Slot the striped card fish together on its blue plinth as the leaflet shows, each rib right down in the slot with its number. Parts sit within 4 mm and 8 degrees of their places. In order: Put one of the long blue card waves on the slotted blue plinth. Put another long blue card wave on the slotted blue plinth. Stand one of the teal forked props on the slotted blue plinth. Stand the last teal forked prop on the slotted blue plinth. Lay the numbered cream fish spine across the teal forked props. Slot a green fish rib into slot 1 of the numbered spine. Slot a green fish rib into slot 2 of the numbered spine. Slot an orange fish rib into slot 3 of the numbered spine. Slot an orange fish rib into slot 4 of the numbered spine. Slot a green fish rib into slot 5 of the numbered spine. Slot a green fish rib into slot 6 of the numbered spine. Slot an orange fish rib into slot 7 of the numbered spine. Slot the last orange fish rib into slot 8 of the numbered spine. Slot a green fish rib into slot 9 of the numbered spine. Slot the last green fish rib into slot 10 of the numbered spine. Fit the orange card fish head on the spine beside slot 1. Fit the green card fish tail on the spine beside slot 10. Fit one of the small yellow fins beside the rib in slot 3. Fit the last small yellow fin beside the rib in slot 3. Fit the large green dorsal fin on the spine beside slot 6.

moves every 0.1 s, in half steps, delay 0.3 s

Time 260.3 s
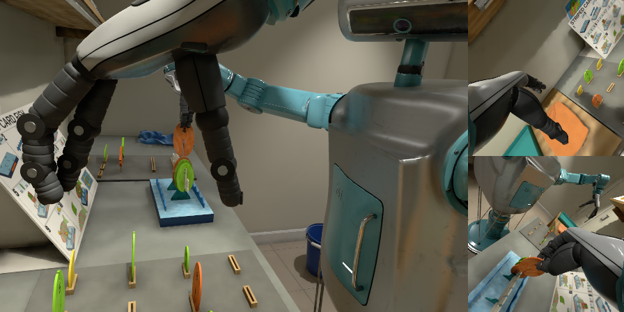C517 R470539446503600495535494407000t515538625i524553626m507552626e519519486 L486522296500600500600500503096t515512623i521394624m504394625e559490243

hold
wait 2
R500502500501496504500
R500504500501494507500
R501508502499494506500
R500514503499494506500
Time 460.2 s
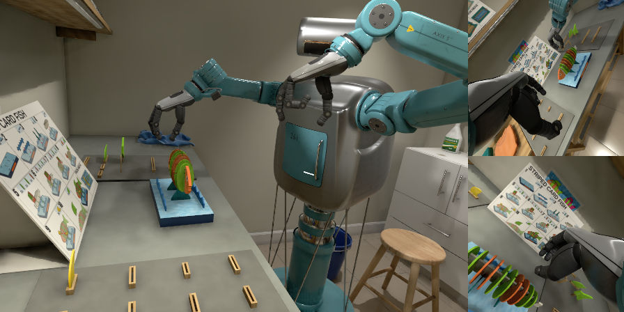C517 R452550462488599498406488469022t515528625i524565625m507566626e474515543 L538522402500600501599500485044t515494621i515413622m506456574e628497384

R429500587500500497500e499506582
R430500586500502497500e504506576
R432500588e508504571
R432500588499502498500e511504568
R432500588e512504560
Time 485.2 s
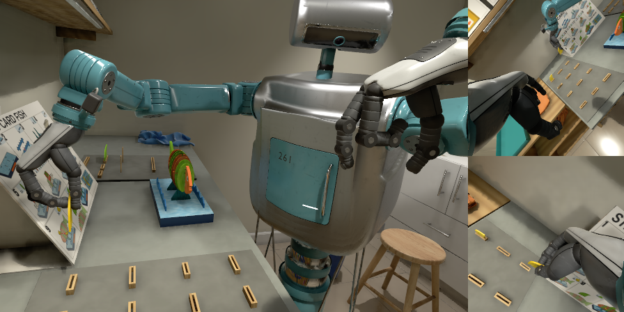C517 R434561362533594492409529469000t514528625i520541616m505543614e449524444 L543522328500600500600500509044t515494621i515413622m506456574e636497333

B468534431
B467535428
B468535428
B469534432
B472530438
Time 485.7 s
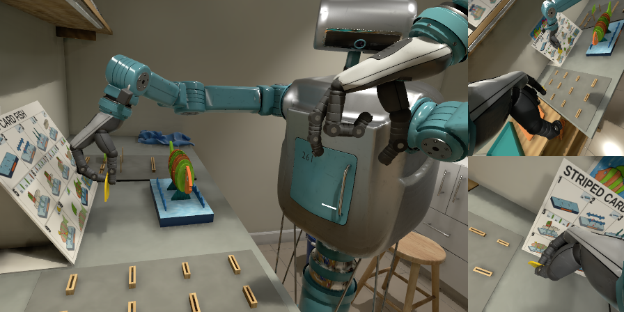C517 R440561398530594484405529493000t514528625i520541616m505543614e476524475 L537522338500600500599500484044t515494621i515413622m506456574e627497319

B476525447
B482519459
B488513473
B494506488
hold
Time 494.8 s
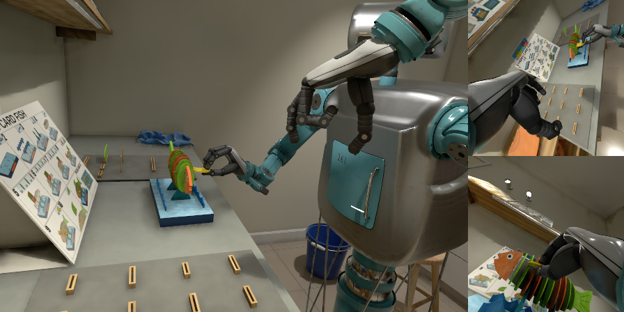C517 R486567447417518448479402500000t514528625i520541616m505543614e557577540 L533522348500600501592500461044t515494621i515413622m506456574e616497309

R496504498
hold
R499504498
R499502498502500499500
R497500500504500499500
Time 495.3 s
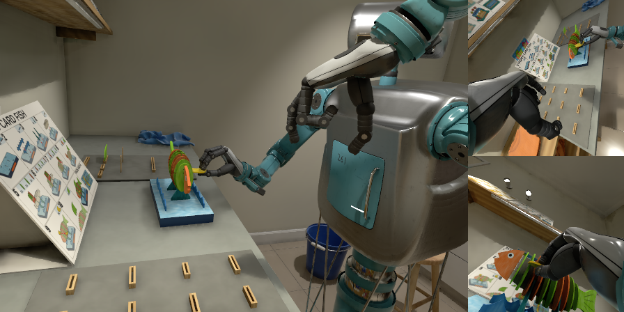C517 R484568447417518448478402500000t514528625i520541616m505543614e556577539 L533522348500600501592500461044t515494621i515413622m506456574e616497309

R497498500512500498500
R498496497516500498500
R498494497509500493500
R496494498501500489500
R497498500497500492500
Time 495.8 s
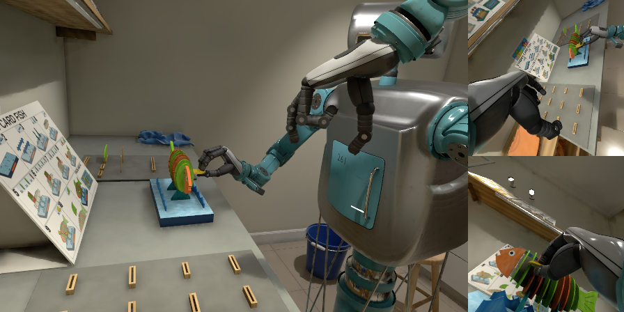C517 R483568446417523449477403493000t514528625i520541616m505543614e556576540 L533522348500600501592500461044t515494621i515413622m506456574e616497309

R498500501498500497500
R500500500
hold
hold
hold
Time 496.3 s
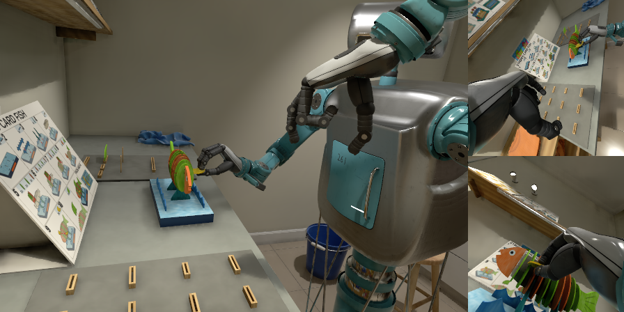C517 R483568446418528449472404493000t514528625i520541616m505543614e556576540 L533522348500600501592500461044t515494621i515413622m506456574e616497309

R497500500
hold
hold
hold
hold
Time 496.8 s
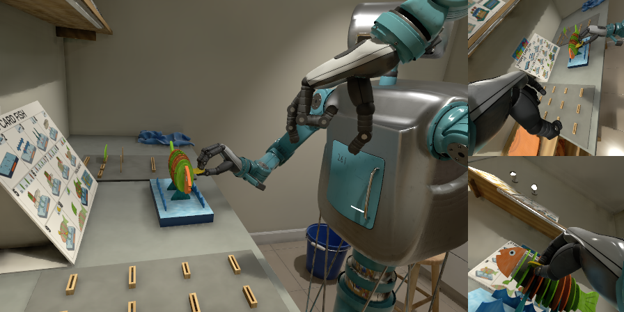C517 R482567446418528449472404493000t514528625i520541616m505543614e556576540 L533522348500600501592500461044t515494621i515413622m506456574e616497309

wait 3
R499498498501504494500
R496496498500506490500
R496498498
R496500498499504498500
R495500497
R495500497
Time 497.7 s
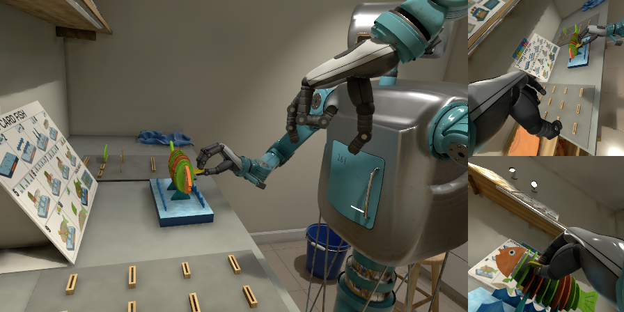C517 R482567446418531451468406494000t514528625i520541616m505543614e556577538 L533522348500600501592500461044t515494621i515413622m506456574e616497309

hold
hold
hold
hold
hold
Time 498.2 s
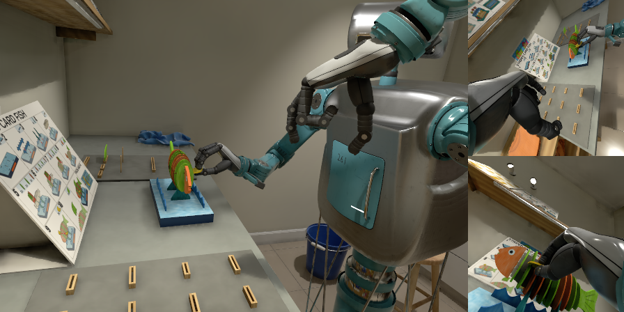C517 R481567445418531452468406495000t514528625i520541616m505543614e556578537 L533522348500600501592500461044t515494621i515413622m506456574e616497309

Ri500501501
hold
Ri501502501m500498500
Ri501502500
Rm499497499
Ri500500499
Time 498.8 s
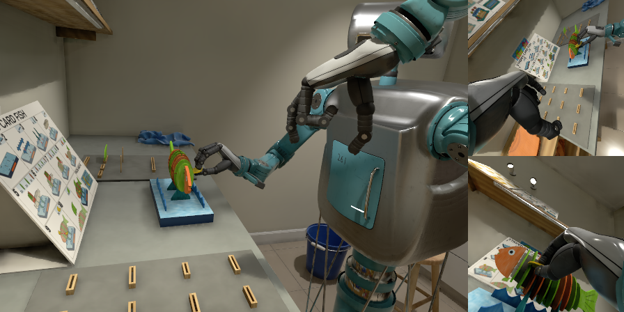C517 R481567445418531452468406495000t514528625i520541616m506543614e556578537 L533522348500600501592500461044t515494621i515413622m506456574e616497309

hold
Rt498483499i500502503m502506506
Rt498478499m501508507
Rt498480498i500502503m501508507
Rt499493499i500503503m499502502
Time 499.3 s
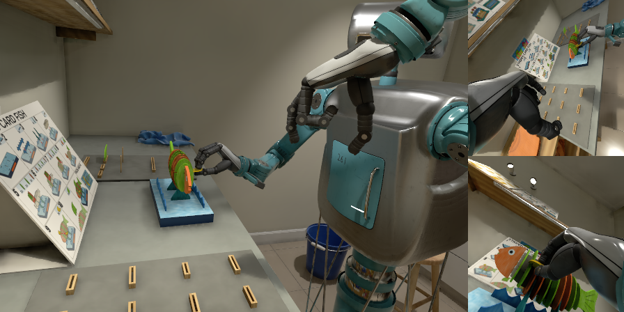C517 R481567445418531452468406495004t513525625i521543617m506543616e556578537 L533522348500600501592500461044t515494621i515413622m506456574e616497309

Rt500503500m498499499
Rt501506500
Rt501505500
Rm500499499
hold
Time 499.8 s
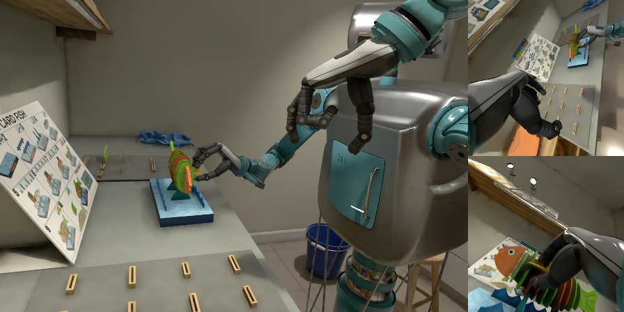C517 R481567445418531452468406495023t512511624i521547621m505549621e556578537 L533522348500600501592500461044t515494621i515413622m506456574e616497309

hold
R505500503t503512500i503518504m502517505
R513500507
R523498513t502511501
R532496518t501507500
R539494520497496500500t500504500e515480532
R539490517497492500500
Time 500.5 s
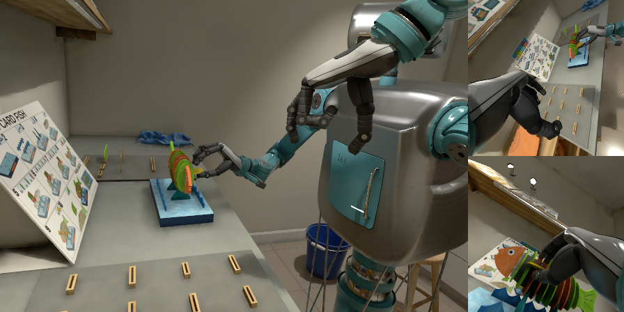C517 R482567446418531452468406495025t514521624i523561625m506561624e556578538 L533522348500600501592500461044t515494621i515413622m506456574e616497309

R528486506494484499500
R515484496489476499500
R503484485484470500500
R497482480484466500500
R495480478483464498500
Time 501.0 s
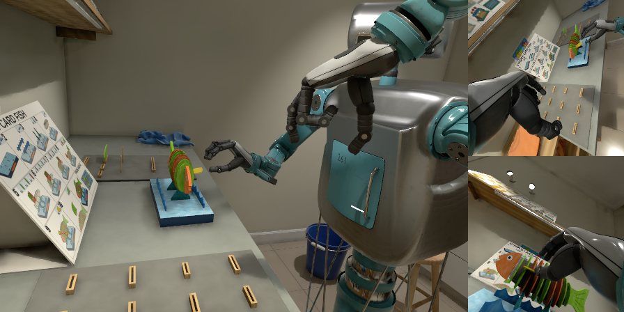C517 R491564449422529444467406496022t515528624i524565625m507565625e559571547 L533522348500600501592500461044t515494621i515413622m506456574e616497309

R493480478485464497500
R494482477489464496500
R494482474491464495500
R494482474494462492500
R492482473497462490500
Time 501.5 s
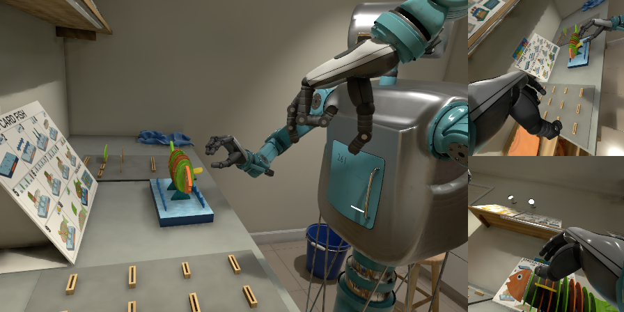C517 R491559443444521420467406499022t515528624i524565625m507565625e552566548 L533522348500600501592500461044t515494621i515413622m506456574e616497309

R490482472498462488500
R492484471500462487500
R494488469504464486500
R492490468508466484500
R492492468512468483500
